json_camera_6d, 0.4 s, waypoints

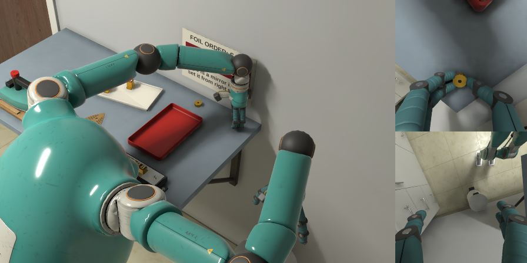R 198 204 1232, -3 73 68, -61 -56 57, 126, tips 0 -75 146, 12 74 147, -12 74 147. L 131 -35 1781, -3 73 68, -13 -68 73, 18, tips 0 17 145, 12 -18 146, -12 -16 146. Base. Camera 1207, 3 -73 -68
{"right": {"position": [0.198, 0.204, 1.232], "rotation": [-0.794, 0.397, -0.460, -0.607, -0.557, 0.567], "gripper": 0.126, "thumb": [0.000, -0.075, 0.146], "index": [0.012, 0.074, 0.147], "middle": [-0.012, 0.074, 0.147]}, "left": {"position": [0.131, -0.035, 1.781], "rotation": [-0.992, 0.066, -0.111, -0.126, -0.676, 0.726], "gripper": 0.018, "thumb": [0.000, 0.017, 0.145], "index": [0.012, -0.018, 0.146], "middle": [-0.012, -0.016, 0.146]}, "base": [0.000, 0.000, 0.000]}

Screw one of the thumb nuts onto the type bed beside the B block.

{"right": {"position": [0.198, 0.204, 1.232], "rotation": [-0.794, 0.397, -0.460, -0.607, -0.557, 0.567], "gripper": 0.126, "thumb": [0.000, -0.075, 0.146], "index": [0.012, 0.074, 0.147], "middle": [-0.012, 0.074, 0.147]}, "left": {"position": [0.131, -0.047, 1.770], "rotation": [-0.992, 0.066, -0.111, -0.126, -0.675, 0.726], "gripper": 0.003, "thumb": [0.000, 0.010, 0.143], "index": [0.012, -0.012, 0.145], "middle": [-0.012, -0.010, 0.145]}, "base": [0.000, 0.000, 0.000]}
